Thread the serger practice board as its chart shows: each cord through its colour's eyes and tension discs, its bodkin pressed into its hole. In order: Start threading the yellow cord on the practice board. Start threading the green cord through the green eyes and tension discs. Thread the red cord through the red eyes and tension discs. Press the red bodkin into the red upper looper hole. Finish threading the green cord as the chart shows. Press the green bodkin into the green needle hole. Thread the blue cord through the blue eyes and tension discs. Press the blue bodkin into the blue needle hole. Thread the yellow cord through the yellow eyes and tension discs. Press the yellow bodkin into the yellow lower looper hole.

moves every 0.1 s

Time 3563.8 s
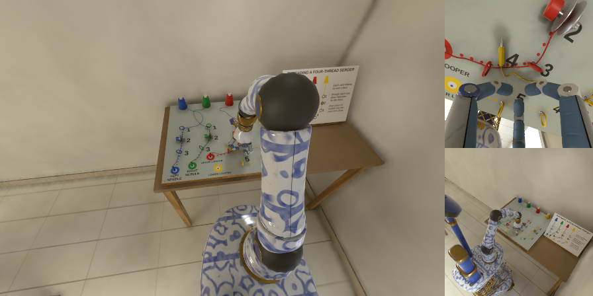C551 R524655367500600500600500507023t500481633i517510633m484510633e525543302 E494551

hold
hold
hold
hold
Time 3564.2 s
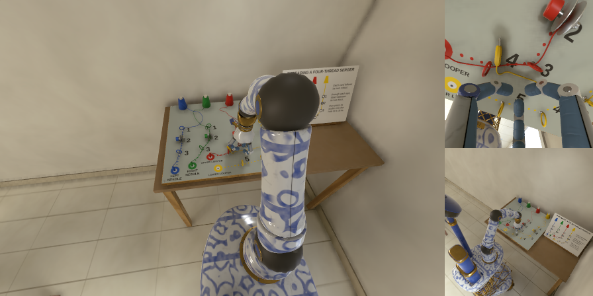C551 R524655367500600500600500507023t500481633i517510633m484510633e525543302 E494551

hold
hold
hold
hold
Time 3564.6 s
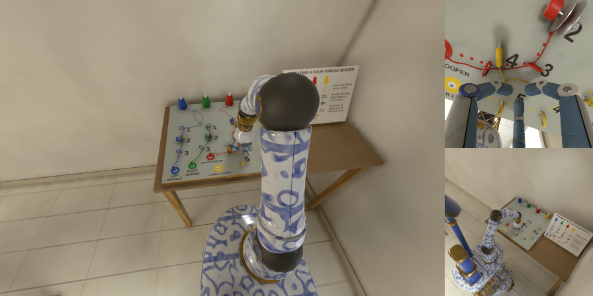C551 R524655367500600500600500507023t500481633i517510633m484510633e525543302 E494551

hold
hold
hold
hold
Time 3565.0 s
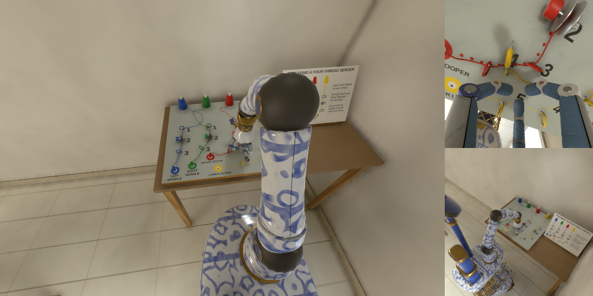C551 R524655367500600500600500507023t500481633i517510633m484510633e525543302 E494551

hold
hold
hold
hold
